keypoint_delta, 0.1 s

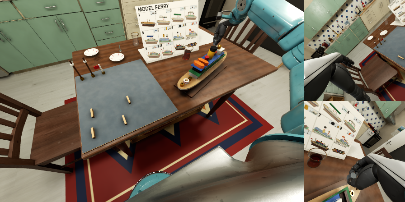R 364 296 625, 1 100 1, 21 -1 98, 11, tips 15 35 124, 24 61 125, 6 61 125. L -464 40 15, 0 100 0, 43 0 -90, 96, tips 15 12 123, 21 -106 124, 4 -106 125. Base. Head -26 54. Camera 440, 0 81 58, 100 0 0

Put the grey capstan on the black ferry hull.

R547522502501499511498499489t501511497i499495498m500495498 L500500500 B500500500 E501500
